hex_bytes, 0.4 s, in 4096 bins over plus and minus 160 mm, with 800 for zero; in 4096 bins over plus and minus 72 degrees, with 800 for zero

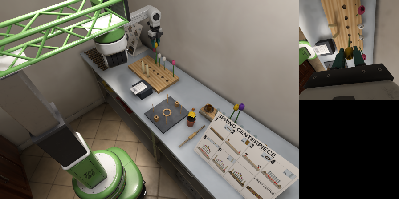R -12 752 1166, 0 100 0, 79 0 62, 28. Base. Camera 1057, -6 76 65, 100 8 0

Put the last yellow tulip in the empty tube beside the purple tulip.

36F86A73680880C7FFBBD800800800
